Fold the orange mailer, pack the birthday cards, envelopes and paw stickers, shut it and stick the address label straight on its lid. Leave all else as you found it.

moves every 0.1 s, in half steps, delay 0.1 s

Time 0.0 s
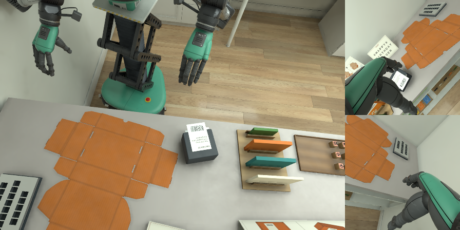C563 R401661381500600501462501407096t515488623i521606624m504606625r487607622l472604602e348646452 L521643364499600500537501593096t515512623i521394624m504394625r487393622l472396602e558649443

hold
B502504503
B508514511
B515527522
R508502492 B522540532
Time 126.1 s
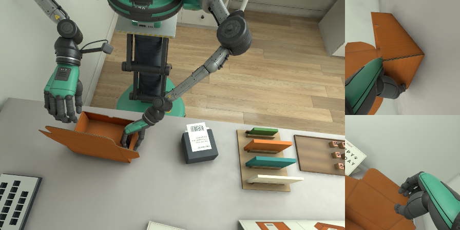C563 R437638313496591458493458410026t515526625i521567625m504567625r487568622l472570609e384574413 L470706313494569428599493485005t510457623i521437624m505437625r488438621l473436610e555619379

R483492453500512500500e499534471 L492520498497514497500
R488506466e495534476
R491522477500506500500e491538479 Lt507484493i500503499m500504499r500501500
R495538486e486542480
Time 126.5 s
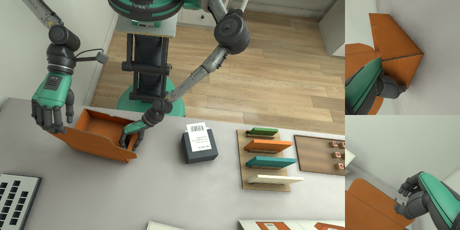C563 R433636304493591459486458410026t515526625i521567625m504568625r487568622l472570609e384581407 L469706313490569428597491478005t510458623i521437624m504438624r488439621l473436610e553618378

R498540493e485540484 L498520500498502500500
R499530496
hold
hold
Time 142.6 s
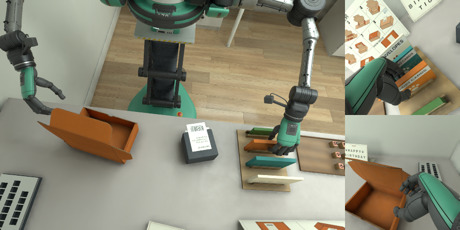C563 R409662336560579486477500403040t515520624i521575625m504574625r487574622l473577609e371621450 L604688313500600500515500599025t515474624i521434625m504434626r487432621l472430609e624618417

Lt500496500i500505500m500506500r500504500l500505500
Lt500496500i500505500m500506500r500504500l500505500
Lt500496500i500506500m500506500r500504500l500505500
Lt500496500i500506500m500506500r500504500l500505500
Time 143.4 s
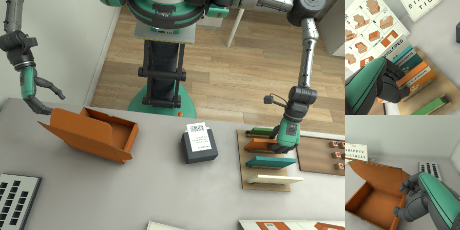C563 R409662336560579486477500403040t515520624i521575625m504574625r487574622l473577609e371621450 L604689313500600500515500599011t515469624i521442625m504444626r487444622l472444609e624618417

hold
Lt501485496i499508497m500505498r501503499l500501500
hold
L500496500
L500476500
L500450500
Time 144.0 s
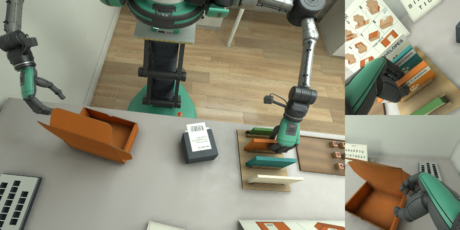C563 R409662336560579486477500403040t515520624i521575625m504574625r487574622l473577609e371621450 L604689313500600500515500599009t515468624i520443625m504444625r488446622l472447609e624618417

L498422500
L496408501
L487408501
L473420502498502500500
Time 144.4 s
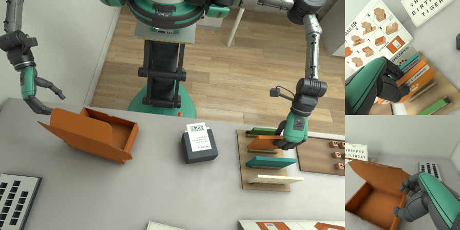C563 R409662336560579486477500403040t515520624i521575625m504574625r487574622l473577609e371621450 L604677313500600500515500599009t516468624i520443625m504444625r488447622l472447609e625618420

L446444504498504500500
L419466503498504501500
L396484506496506501500
L383494507496506501500
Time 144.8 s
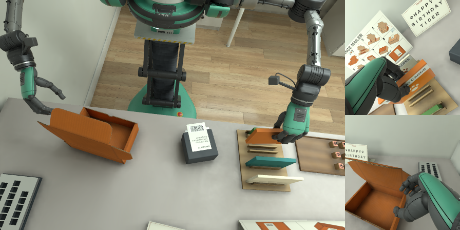C563 R409662336560579486477500403040t515520624i521575625m504574625r487574622l473577609e371621450 L594663314500600499516502599009t516468624i520442625m504445625r488447622l472447609e625616419

L377500508496508501500e485482470
L377500506494508501500t499486495m501504498e483474461
L377498506494506501500
L377500508493506503500
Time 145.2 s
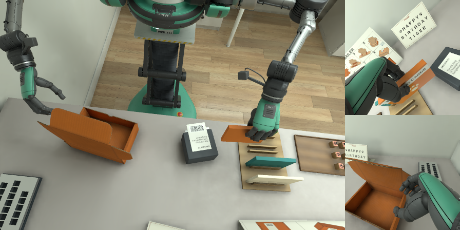C563 R409662336560579486477500403040t515520624i521575625m504574625r487574622l473577609e371622450 L570662315499600495521505598009t516467624i520442625m504444625r488447622l472447609e622613413

L377500508495508503500
L379500508496508501500
L377498508494506501500e454474436
L377500508494506501500e446474434
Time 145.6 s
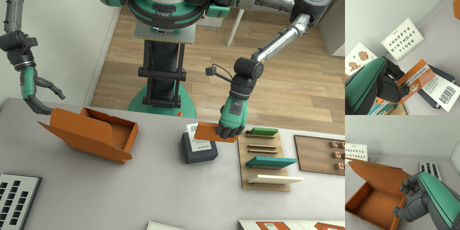C563 R409662336560579486477500403040t515520624i521575625m504574625r487574622l473577609e371622450 L544663316498600491526509596009t516467624i520442625m504444625r488447622l472447609e616608401

L377498508493506503500e438476434
L377500508493508503500e429480434
L379500508494508501500e425484437
L379498506494508501500e418490439
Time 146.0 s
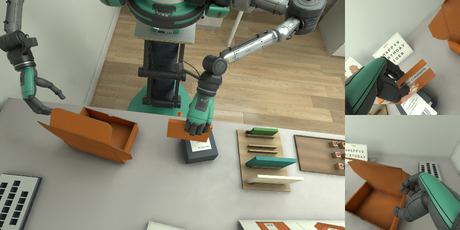C563 R409662336560579486477500403040t515520624i521575625m504574625r487574622l473577609e371622450 L519663318497599487531513594009t516467624i520442625m504444625r488447622l472447609e603603388

L378502510493506503500e414494445
L378502512491504504500e409498450
L381504517486504505500t498486496m500503499r500503498e410504456
Re500498500 L381506523483502504500e404506463
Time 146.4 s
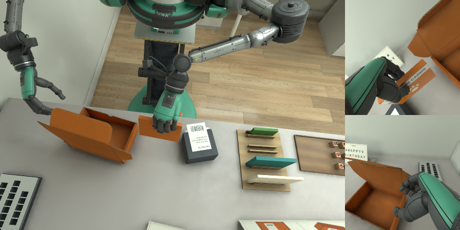C563 R409662336560579486477500403040t515520624i521575625m504574625r487574622l473577609e371622450 L494664320495598483534518592009t516467624i520442625m504444625r488447622l472447609e586602376

L382510528480502506500e401512466
L382514530480500506500e393518475
L382510530478500507500e389518482
L383514532478500507500e385526489
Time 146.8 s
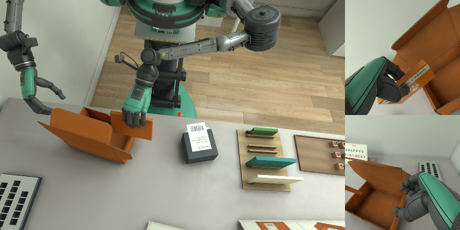C563 R409662336560579486477500403040t515520624i521575625m504574625r487574622l473577609e371621450 L469666325492595471535530589009t515468624i520443625m504444626r487447621l472447609e565604369

L383514532478500507500e387530498
L390510529478500507500e394538506
L429508520r500502499e435534505
hold
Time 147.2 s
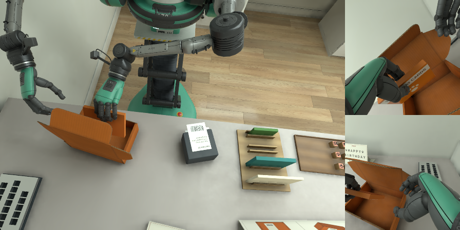C563 R409662336560579486477500403040t515520624i521575625m504574625r487574622l473577609e371621450 L445668330487589457533545583009t515468624i520443625m504444626r487447621l472447609e542610368

L502500499
hold
hold
hold
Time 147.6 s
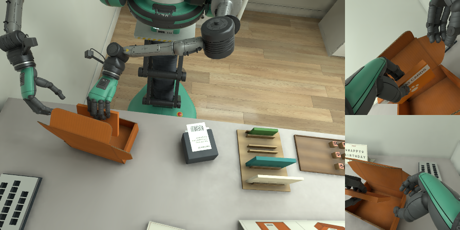C563 R409662336560579486477500403040t515520624i521575625m504574625r487574622l473577609e371622450 L442669331487588455533547582009t515468624i520443625m504444626r487447621l472447609e539612368

L497544485485500503500e497554497
L495588470472500506500e492610500
L494618466467500509500e489644512
L494608466469500509500e490636524
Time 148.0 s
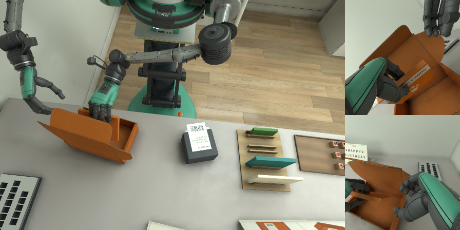C563 R409662336560579486477500403040t515520624i521575625m504574625r487574622l473577609e371622450 L441677328485584448532554578009t515468624i520443625m504444626r487447621l472447609e538622368

L498584481478500505500e494606525
L499554496e499570520
L500524502e504534511
hold
